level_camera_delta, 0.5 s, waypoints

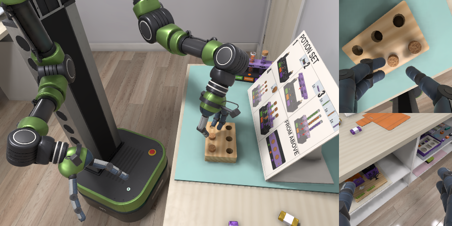R -227 615 332, 59 62 -52, -66 0 -75, 126, tips 0 -75 146, 12 74 147, -12 74 147. L 87 618 548, 0 100 0, -73 0 -68, 32, tips 0 25 146, 12 -24 147, -12 -24 147. Base. Camera 705, -6 70 71, 100 8 0

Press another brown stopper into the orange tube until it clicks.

R500500500500500500500i500500500m500500500 L500527500500500500495t500496499i500503499m500503499
